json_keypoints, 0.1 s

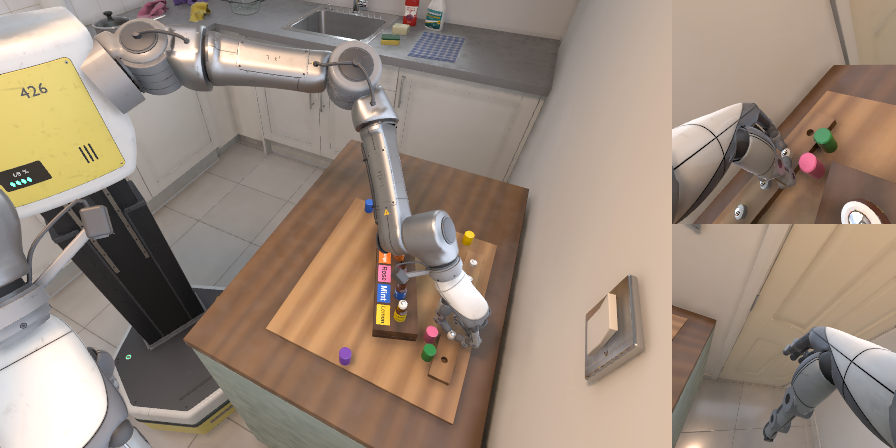R 662 -26 326, 0 0 -100, 100 0 0, 104, tips 9 -10 133, 25 112 135, 7 113 135, -11 113 131. L 751 455 31, 4 0 -100, -100 -6 -4, 2, tips 18 -38 122, 19 -65 123, 7 -47 71, -11 -44 63. Base. Camera 843 67 699, -52 44 -73, 64 77 0
{"right": {"points": [661.9, -25.7, 446.1, 599.7, -26.0, 326.3, 723.4, -26.0, 325.9], "thumb": [8.8, -10.0, 133.1], "index": [24.9, 112.2, 134.9], "middle": [6.5, 112.7, 135.3], "ring": [-11.4, 113.1, 131.3]}, "left": {"points": [745.5, 455.0, 150.8, 739.8, 454.2, 30.5, 761.2, 455.5, 31.4], "thumb": [17.6, -37.9, 122.0], "index": [19.0, -64.5, 123.1], "middle": [6.6, -46.7, 71.4], "ring": [-10.6, -44.5, 63.2]}, "base": [0.0, 0.0, 0.000]}

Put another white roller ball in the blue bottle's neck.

{"right": {"points": [661.1, -26.0, 446.6, 598.8, -26.2, 326.8, 722.5, -26.2, 326.3]}, "left": {"points": [723.5, 451.4, 181.3, 719.1, 451.0, 60.9, 738.9, 453.4, 61.9], "thumb": [17.6, -43.9, 119.8], "index": [19.2, -59.5, 121.1], "middle": [6.6, -47.7, 68.4], "ring": [-10.6, -44.9, 61.2]}, "base": [0.0, -0.2, 0.000]}
